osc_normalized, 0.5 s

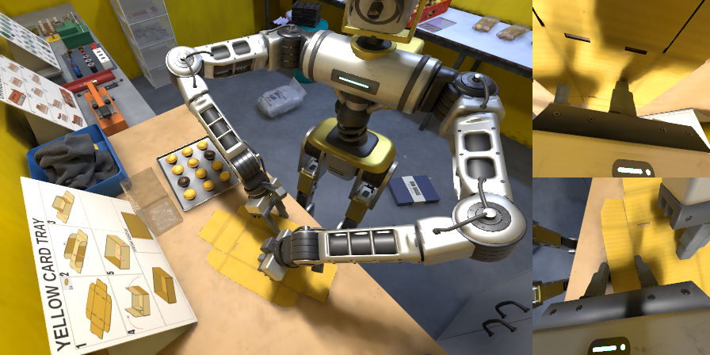R 380 -24 31, -1 50 -87, 99 15 8, 46. L 490 -1 18, 10 -51 -86, 99 14 3, 0. Base. Camera 669 180 689, -47 -40 -79, -60 80 -4

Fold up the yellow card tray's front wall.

[0.146, 0.015, 0.143, 0.000, 0.000, 0.000, 0.20, 0.000, 0.000, 0.000, 0.000, 0.000, 0.000, 1.00, 0.000, 0.000, 0.000]
